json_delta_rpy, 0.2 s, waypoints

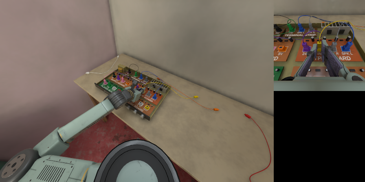R 685 -29 54, 71 -49 -50, -58 -81 -3, 12. Base. Camera 233 1 549, 67 0 -75, 0 -100 0

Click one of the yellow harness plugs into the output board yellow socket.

{"arm": {"position": {"x": 2.0, "y": -1.0, "z": -15.0}, "rotation": {"roll": 1.0, "pitch": 2.0, "yaw": 0.0}, "grip": 0.00}}
